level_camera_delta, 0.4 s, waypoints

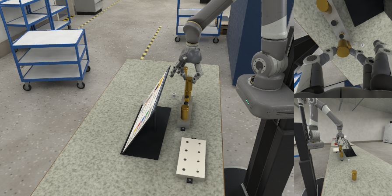R 218 649 1220, 0 100 1, -72 -1 70, 33, tips 0 -30 175, 30 98 175, 0 27 178, -30 98 176. Base. Camera 854, -1 54 84, 100 2 0

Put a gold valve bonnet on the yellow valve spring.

R499506491499500500485t500514496i500500500m500479493r500500500 B500500500
